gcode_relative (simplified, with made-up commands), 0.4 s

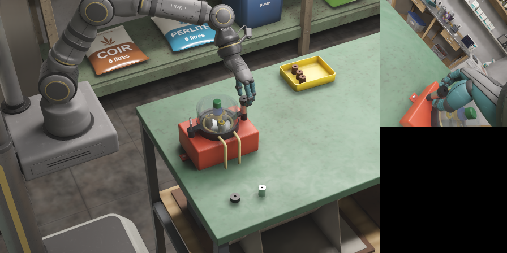R 486 -278 137, 0 0 -100, 0 -100 0, 32, tips 12 19 104, 20 61 106, 7 66 106. Base. Camera -145 -1448 1173, 28 70 -65, 91 -41 -5

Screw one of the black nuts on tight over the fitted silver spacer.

G91 G1 X2.3 Y-25.6 Z0.1 A0.0 B0.0 C0.0 S25.7
M100 (index) 0.4 -1.3 -0.6
M100 (middle) -0.8 -2.3 -0.3
